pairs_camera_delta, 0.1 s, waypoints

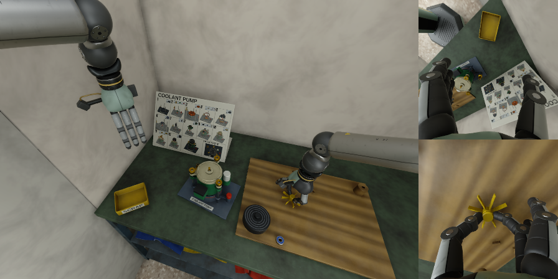R 349 236 774, 0 71 71, -29 -67 68, 16, tips 0 -18 144, 23 77 145, 0 15 146, -23 77 145. L -255 -40 591, 0 71 71, -51 -61 61, 126, tips 0 76 145, 23 -74 147, 0 -74 147, -23 -74 147. Base. Head -1 45. Camera 1617, 0 -70 -71

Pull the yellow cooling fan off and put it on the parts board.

R: position x=+0 y=+7 z=+8 rotation rx=+0.4 ry=-0.8 rz=-0.6 grip=-15 thumb thumb_x=+0 thumb_y=+15 thumb_z=-6 index index_x=+0 index_y=-1 index_z=+1 middle middle_x=+0 middle_y=-27 middle_z=-13 ring ring_x=+0 ring_y=-1 ring_z=+1 | L: position x=-1 y=+0 z=+0 rotation rx=+0.0 ry=+0.2 rz=+0.0 | base forward=+0 left=+0 turn_left=+0.0
